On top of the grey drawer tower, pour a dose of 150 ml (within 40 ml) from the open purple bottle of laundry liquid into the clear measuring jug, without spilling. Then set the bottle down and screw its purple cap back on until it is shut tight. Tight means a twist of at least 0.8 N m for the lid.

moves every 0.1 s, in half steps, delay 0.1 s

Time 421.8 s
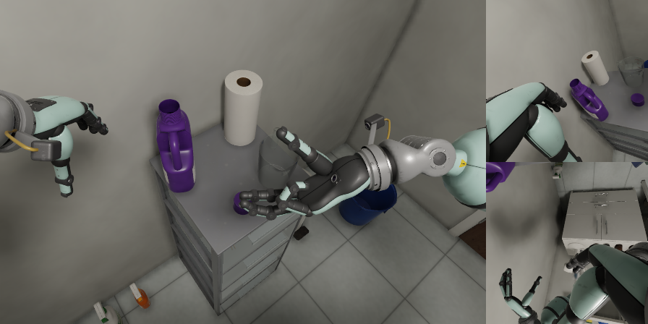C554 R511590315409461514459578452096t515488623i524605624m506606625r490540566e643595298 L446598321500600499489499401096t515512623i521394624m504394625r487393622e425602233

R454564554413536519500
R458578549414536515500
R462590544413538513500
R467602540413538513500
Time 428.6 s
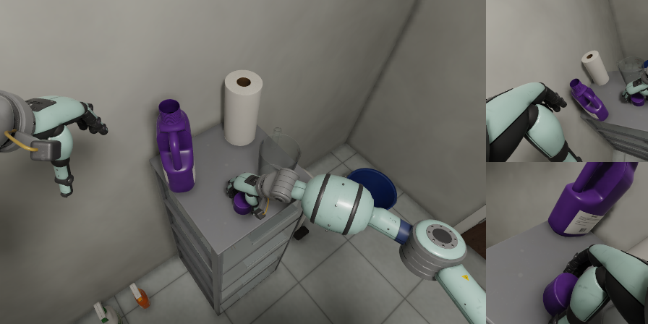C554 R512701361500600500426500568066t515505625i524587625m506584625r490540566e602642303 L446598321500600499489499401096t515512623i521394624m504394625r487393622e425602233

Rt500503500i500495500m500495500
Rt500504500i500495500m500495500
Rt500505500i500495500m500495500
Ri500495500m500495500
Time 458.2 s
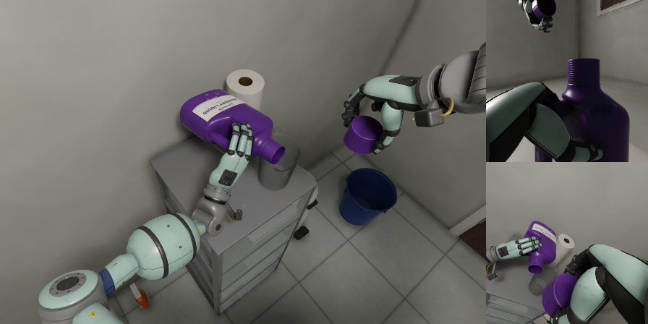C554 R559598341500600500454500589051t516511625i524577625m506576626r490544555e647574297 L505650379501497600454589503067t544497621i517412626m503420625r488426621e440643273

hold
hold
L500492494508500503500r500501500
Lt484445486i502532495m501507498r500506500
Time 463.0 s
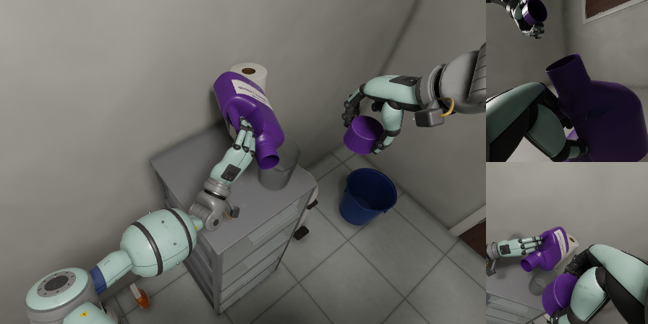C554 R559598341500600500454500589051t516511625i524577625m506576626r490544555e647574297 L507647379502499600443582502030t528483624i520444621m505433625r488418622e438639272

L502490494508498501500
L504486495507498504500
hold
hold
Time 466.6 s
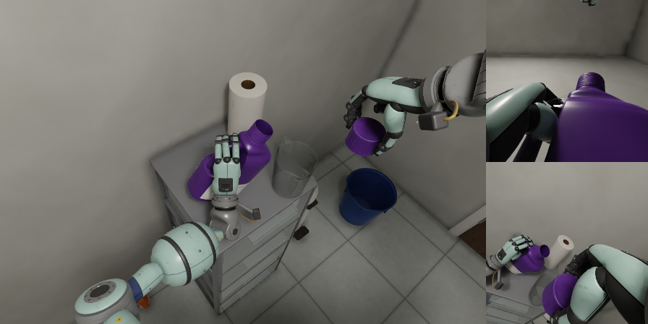C554 R559598340500600500454500589051t516511625i524577625m506576625r490544555e647575297 L501653378497490599503599510000t514436614i522442624m503450624r488446619e450656274

Li497524489m501513493r500501500
hold
hold
Lr500501500
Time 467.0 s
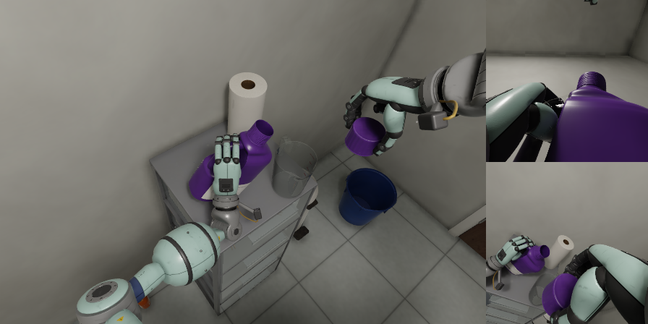C554 R559598340500600500454500589051t516511625i524577625m506576625r490544555e647575297 L501653378497490599504599510000t515436614i522442624m504450624r488447619e451656274

hold
hold
Lr500501500
hold
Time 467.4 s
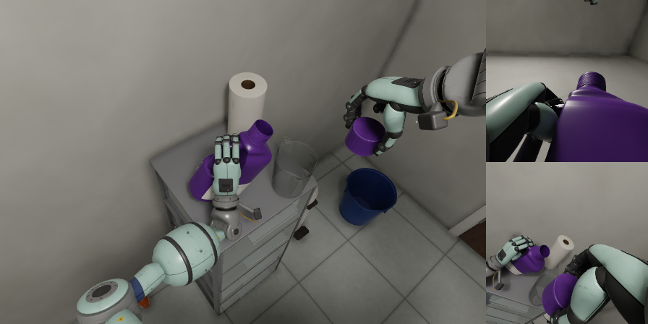C554 R559598340500600500454500589051t516511625i524577625m506576625r490544555e647575297 L501653378497490599504599510000t515436614i522442624m504450624r488448619e451656274

hold
Lr500501500
Rt499513499
hold
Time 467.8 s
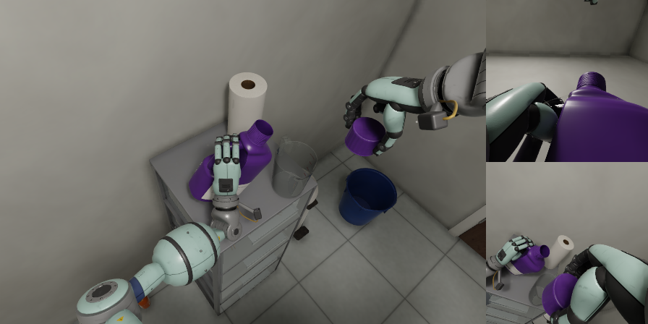C554 R559598340500600500454500589051t516511625i524577625m506576625r490544555e647575297 L501653378497490599504599510000t515436614i522442624m504450624r488449619e451657274

Lr501501500
hold
hold
Lr500501500
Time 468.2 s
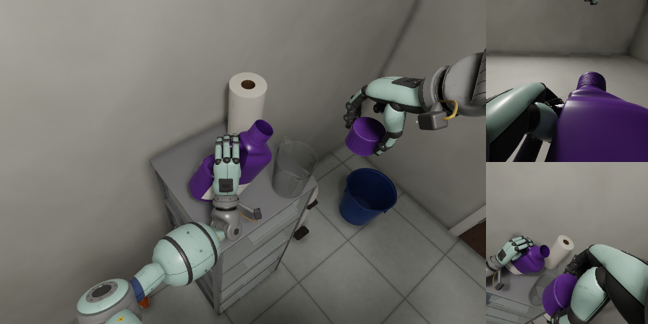C554 R559598340500600500454500589051t515511625i524577625m506576625r490544555e647575297 L501653378497490599504599510000t515436614i522442624m504450624r489450619e451657274

hold
hold
Rt501513499 Lr500501500
hold
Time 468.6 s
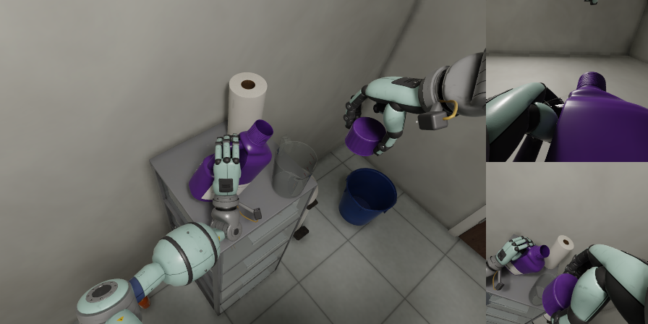C554 R559598340500600500454500589051t515511625i524577625m506576625r490544555e647575297 L501653378497490599504599510000t515436614i522442624m504450624r488450619e451657274

hold
Lr500501500
hold
hold
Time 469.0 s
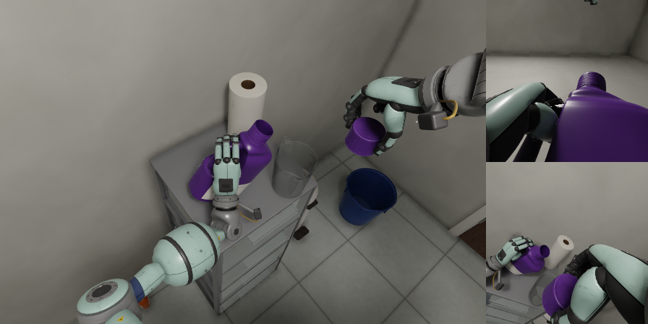C554 R559598340500600500454500589051t515511625i524577625m506576625r490544555e647575297 L501653378497490599504599510000t515436614i522442624m504450624r488451619e451657274

Lr500501500
hold
hold
Lr500501500
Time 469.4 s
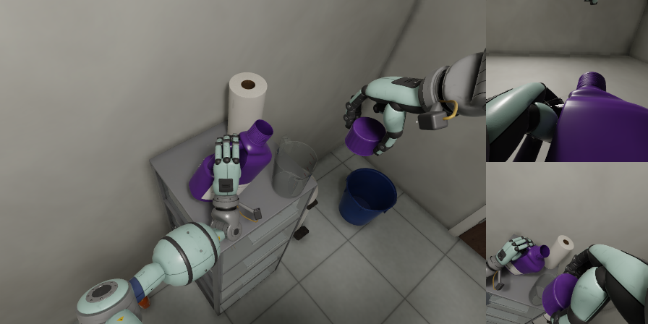C554 R559598340500600500454500589051t515511625i524577625m506576625r490544555e647575297 L501653378497490599504599510000t515436614i522442624m504450624r488452619e451657274

hold
hold
Lr500501500
hold
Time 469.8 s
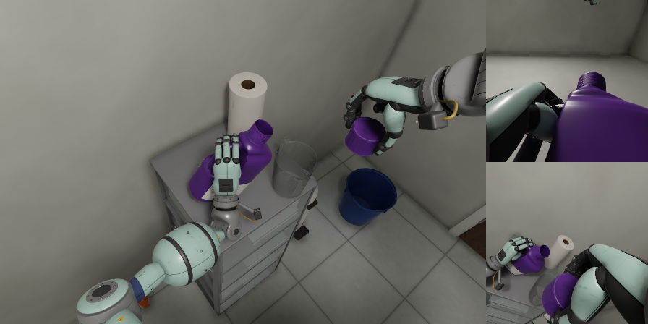C554 R559598340500600500454500589051t515511625i524577625m506576625r490544555e647575297 L501653378497490599504599510000t515436614i522442624m504450624r488453619e451657274

Rt502513499
Lr500501500
hold
hold
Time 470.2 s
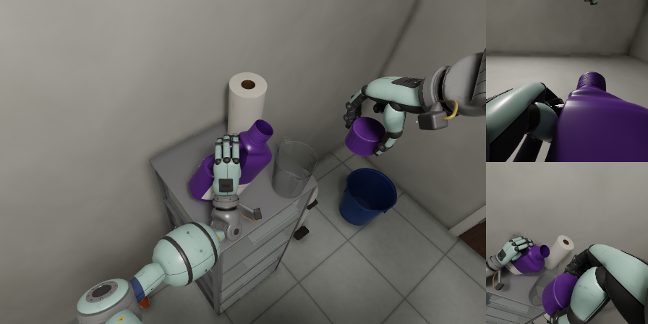C554 R559598340500600500454500589051t516511625i524577625m506576625r490544555e647575297 L501653378497490599504599510000t515436614i522442624m504450624r488454619e451657274

Lr500501500
hold
hold
Lr500502499
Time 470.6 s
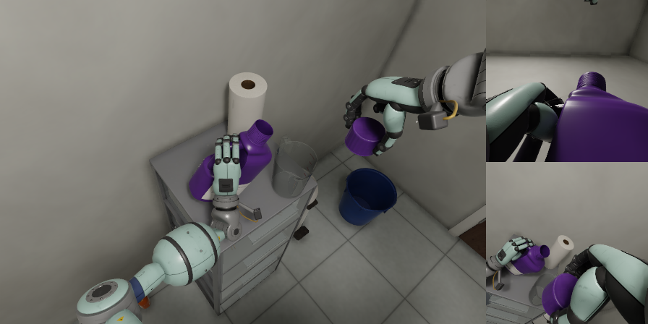C554 R559598340500600500454500589051t516511625i524577625m506576625r490544555e647575297 L501653378497490599504599510000t515436614i522442624m504450624r488455619e451657274

hold
hold
hold
hold
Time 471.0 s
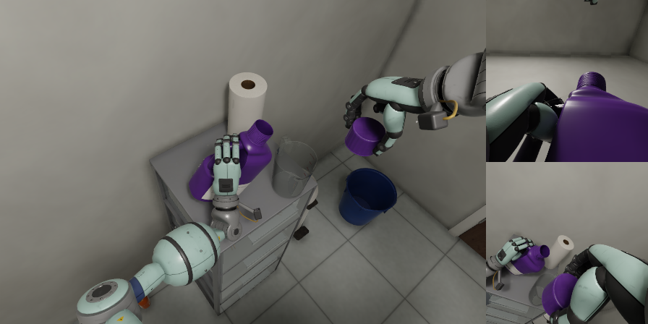C554 R559598340500600500454500589051t516511625i524577625m506576625r490544555e647575297 L501653378497490599504599510000t515436614i522442624m504450624r488456619e451657274

hold
L507524498
L506514496
Rt499513499 L500502494
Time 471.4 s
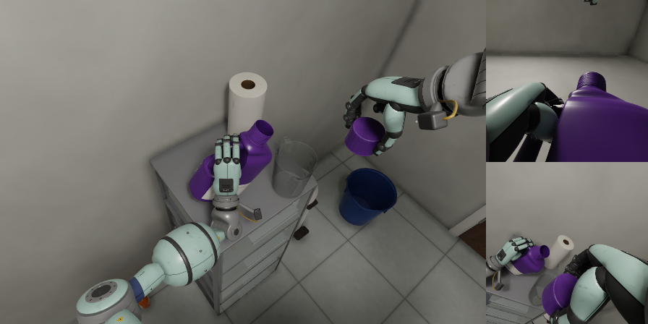C554 R559598340500600500454500589051t516511625i524577625m506576625r490544555e647575297 L502653378497490599504599510000t515437614i522443624m504451624r488456619e450656274

L492490491503500499500m501512494
L481492487505500491500
L472498484508500484500e514508509
L468502483506500481500e516510510
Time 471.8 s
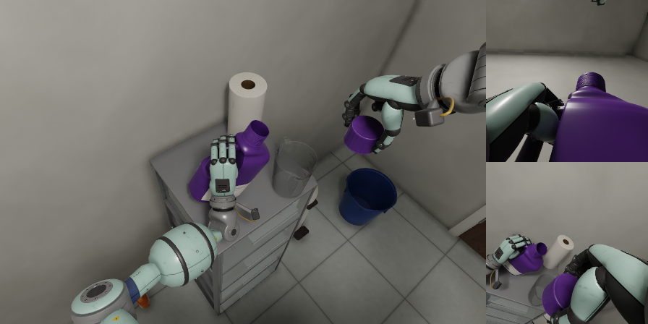C554 R559598341500600500454500589051t515511625i524577625m506576625r490544555e647574297 L497652376496488599510599512000t514439615i522446623m504453623r488457618e449656273

L470506483506500483500e516512508
L469508485506500483500e517516506
L468512487504500482500e517516506
L470512488504500482500e519516506
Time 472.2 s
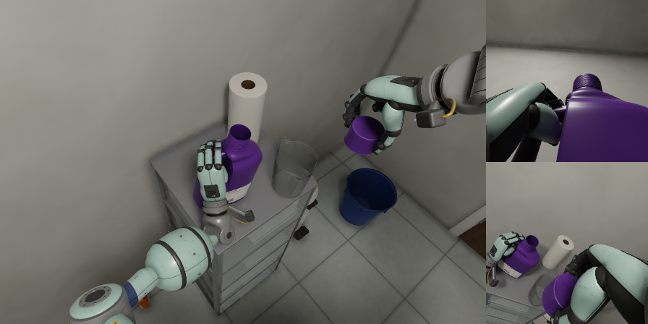C554 R559598341500600500454500589051t515511625i524577625m506576625r490544555e647575297 L490654374495484599523596517000t514438614i522446623m504453623r488457618e449657271

L471514486504500482500e519516506
L471516486504498482500e521518507
L473518486503500484500e520518509
L479518488503500486500e520518509
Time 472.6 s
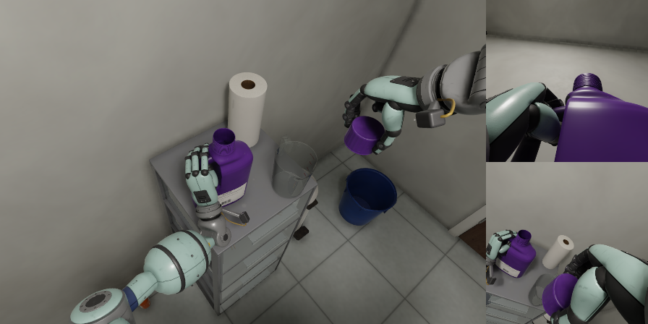C554 R559598340500600500454500589051t515511625i524577625m506576625r490544555e647574297 L484657371492481598535591521000t514438614i522446623m504453623r488457618e449658269

L480516491502500488500e520516509
L484510492501500490500e520514511
L488512492500500494500e520512511
L492512491e519512513
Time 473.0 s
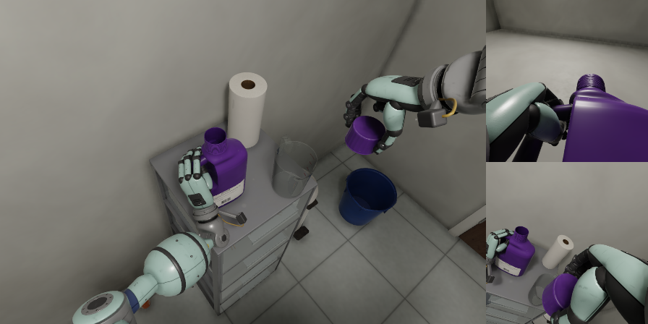C554 R559598340500600500454500589051t515511625i524577625m506576625r490544555e647574297 L481658371491479597542588523000t514438614i522445624m504453623r488457618e450659269

Le519512513
Rt501513499 L498510495500500500500
hold
hold
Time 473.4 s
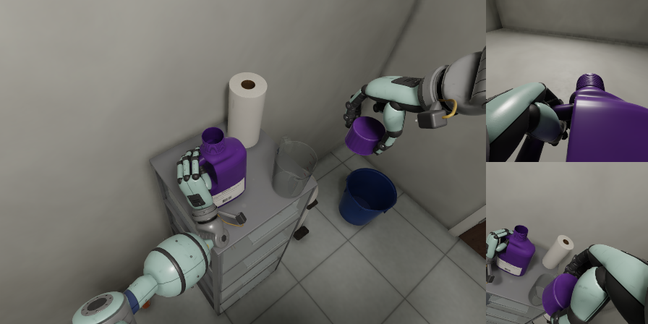C554 R559598340500600500454500589051t515511625i524577625m506576625r490544555e647574297 L480658371490480597542588523000t514438614i522445624m504453623r488457618e450659269

hold
hold
hold
L498510493
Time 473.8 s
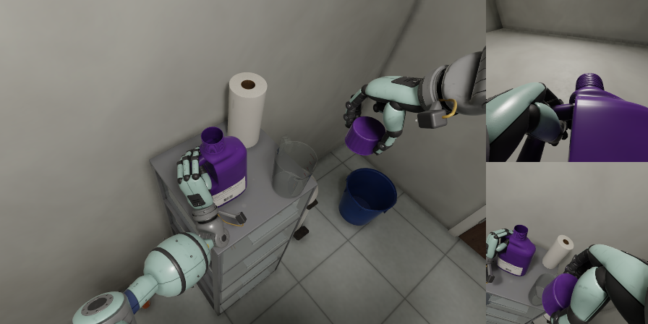C554 R559598340500600500454500589051t516511625i524577625m506576625r490544555e647574297 L480658371490480597542588523000t514438614i522445624m504453623r488457618e450659269

hold
hold
hold
hold
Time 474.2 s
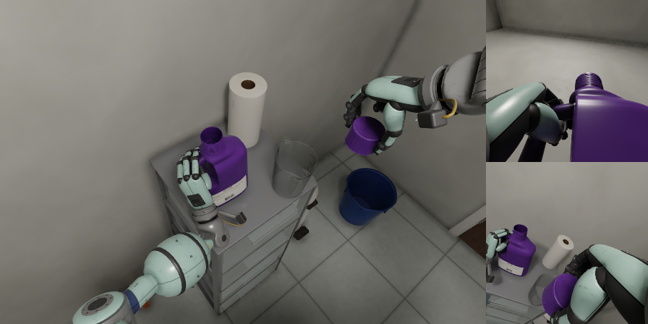C554 R559598340500600500454500589051t516511625i524577625m506576625r490544555e647574297 L480658371490480597542588523000t514438614i522445624m504453623r488457618e450659269

hold
hold
hold
hold
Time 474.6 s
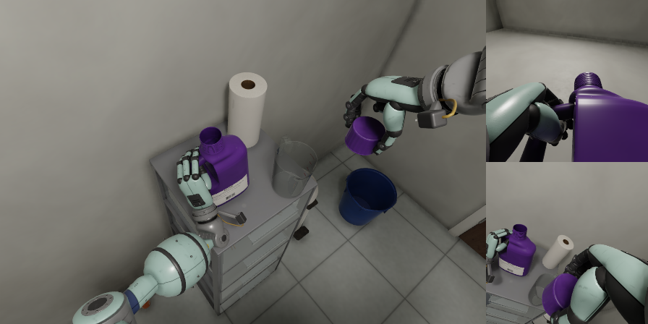C554 R559598340500600500454500589051t516511625i524577625m506576625r490544555e647574297 L480658371490479597543588523000t514438614i522445624m504453623r488457618e450659269

hold
hold
Lt506485489
hold
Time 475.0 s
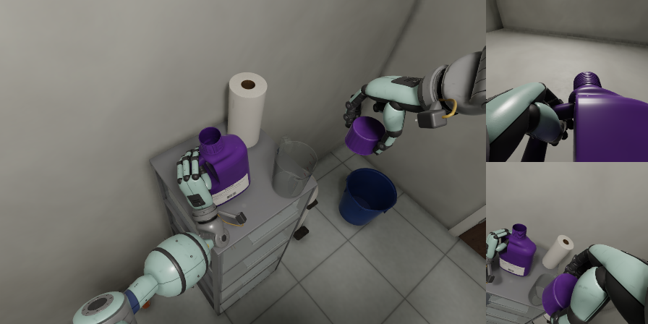C554 R559598340500600500454500589051t516511625i524577625m506576625r490544555e647574297 L480658371490479597543587523000t514438614i522445624m504453623r488457618e450659269

Lt506484489
hold
hold
hold
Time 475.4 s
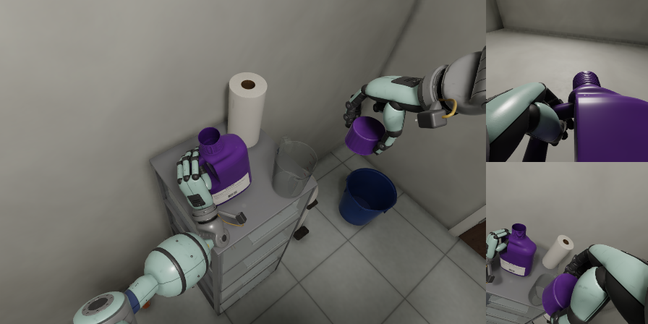C554 R559598340500600500454500589051t516511625i524577625m506576625r490544555e647574297 L480658371490479597543587523000t514438615i522445624m504453623r488457618e450659269

hold
hold
hold
Lt506484488
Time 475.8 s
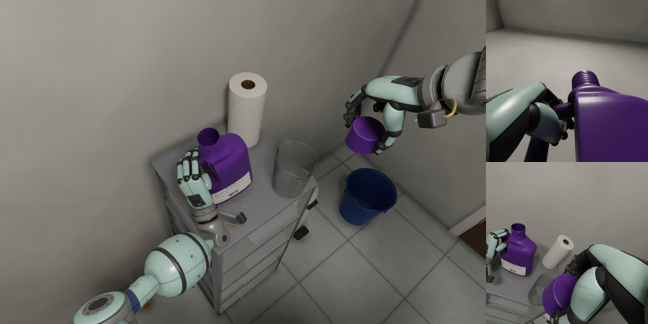C554 R559598340500600500454500589051t516511625i524577625m506576625r490544555e647574297 L480659371490479597543587523000t514438615i522445624m504453623r488457618e450659269

hold
hold
hold
hold
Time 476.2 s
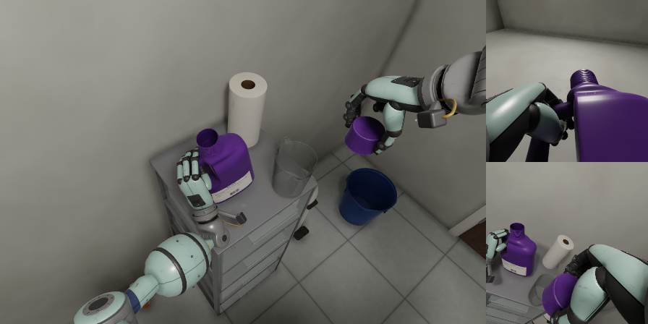C554 R559598340500600500454500589051t516511625i524577625m506576625r490544555e647574297 L480659371490479597543587523000t514438614i522445624m504453623r488457618e450660269

hold
L501500492t503491494i499512495m501505497
L503492491t500499500i500501500m500501500
L501488492t500501500i500499500m500499500r500499500
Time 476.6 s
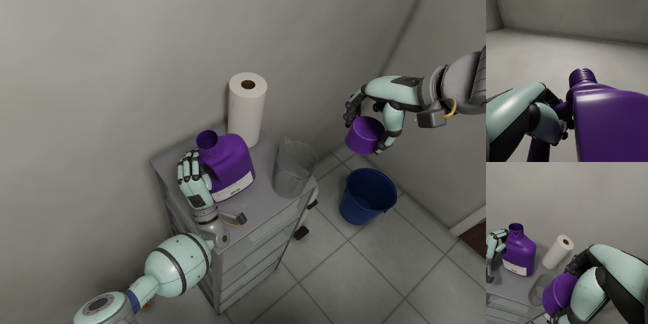C554 R559598341500600500454500589051t516511625i524577625m506576625r490544555e647574297 L481658370490479597543587523000t515438615i523445624m504452624r488457618e450659268

L496490492
L492490491t500502500i499500499m500499499r500498500
L496492492r500498500
L498490495t499507501i500497500m500496499r499495500
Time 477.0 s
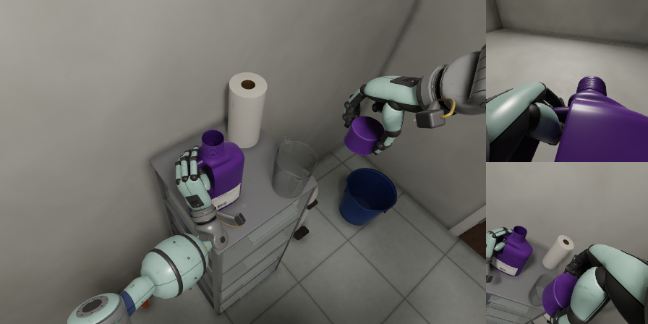C554 R559598340500600500454500589051t516511625i524577625m506576625r490544555e647574297 L479657369490479597543588523000t515438614i523442624m504451623r488455618e448658267

L498490495t499524507i500491501m499489500r499488502
L496490494t500538510i500487502m499483502r499483502
L496490494t500550510i500484502m500485502r500480503
L498494495t502549504i499486501m501483502
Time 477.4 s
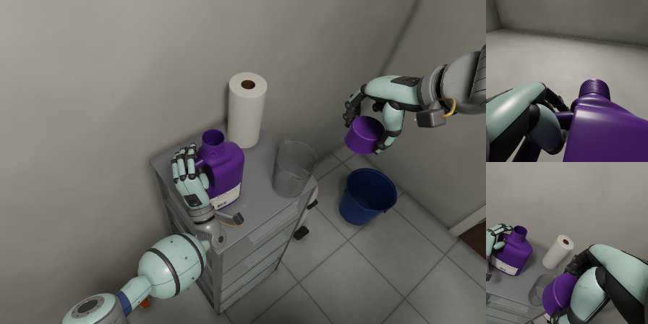C554 R559598340500600500454500589051t516511625i524577625m506576625r490544555e647574297 L478655368491479597542588523020t513468622i523430626m503437624r487438621e446657267

L499496496t505538500i499492500r500487501
hold
Lt506511499i499501499
Lt505501500i499503499
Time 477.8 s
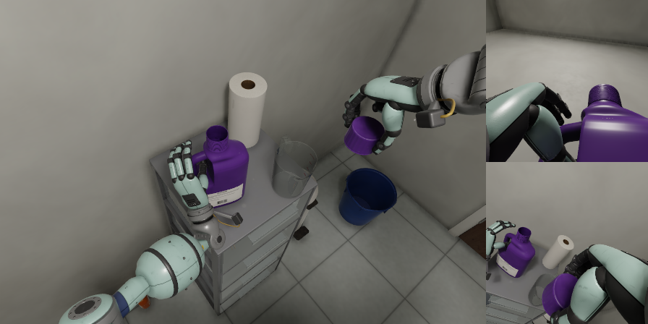C554 R559598341500600500454500589051t516511625i524577625m506576625r490544555e647574297 L478654368491479597542588523063t515502622i522422626m504426625r487426622e446656267

Lt504496501
Lt504491501i499502500
Lt504488501
Lt503486500
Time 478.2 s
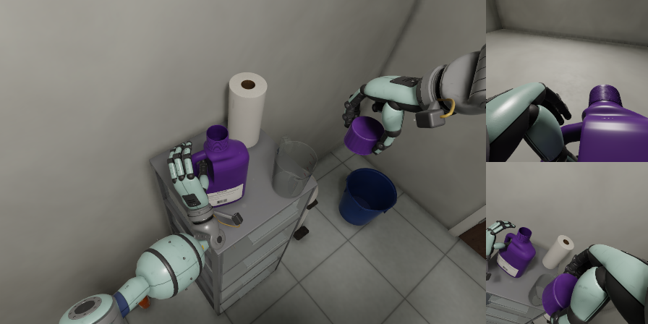C554 R559598340500600500454500589051t516511625i524577625m506576625r490544555e647574297 L478654368491479597542588523054t517494623i521425625m504426625r487425622e446656267

Lt502486500i500501500
Lt501488500
Lt498493500
Lt497498501
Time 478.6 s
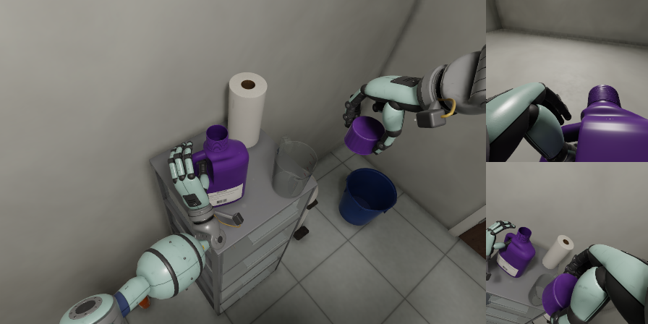C554 R559598340500600500454500589051t516511625i524577625m506576625r490544555e647574297 L478654368491480597542588523039t518480623i521426625m504426625r487425622e446656267

Lt497501501
L498498495
L499498485t499501500
L496498473
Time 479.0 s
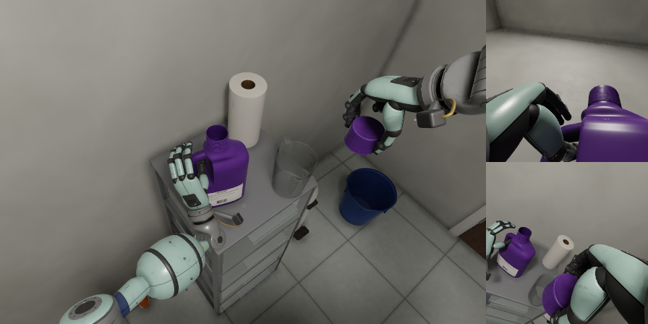C554 R559598341500600500454500589051t516511625i524577625m506576625r490544555e647574297 L478654367491480597542588522040t516481624i521426625m504426625r487425622e445656266

L497498459
L499498449
L500498443t499498500
L503496442t499497500
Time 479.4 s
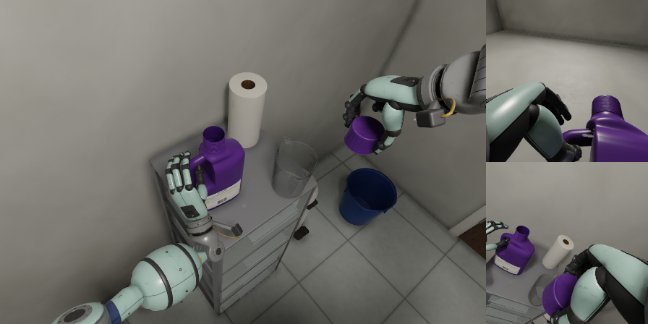C554 R559598341500600500454500589051t516511625i524577625m506576625r490544555e647574297 L478655358491480598542588522042t515483624i521426625m504426625r487425622e442654261

L503496448t499496500e496498494
L502498458
L501500477t500499500
hold
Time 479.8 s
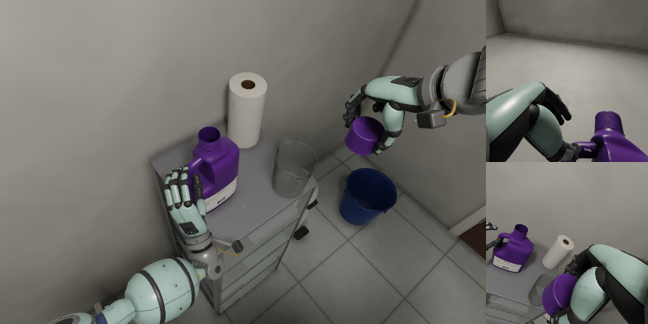C554 R559598340500600500454500589051t516511625i524577625m506576625r490544555e647575297 L479654350491480597542588522039t514480624i521426625m504426625r487425622e439652258

Lt501501500
hold
hold
hold
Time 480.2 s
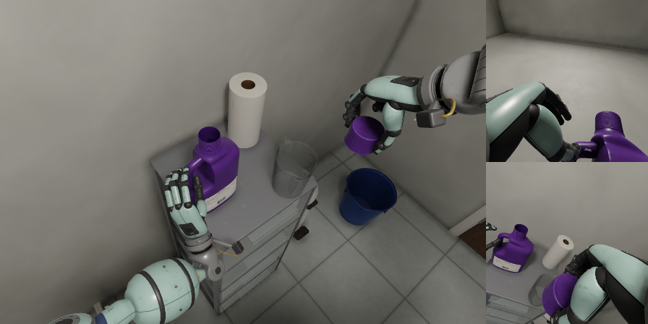C554 R559598341500600500454500589051t516511625i524577625m506576625r490544555e647574297 L479654350491480597542588522040t515481624i521426625m504426625r487425622e439652258

hold
L499500497
hold
hold
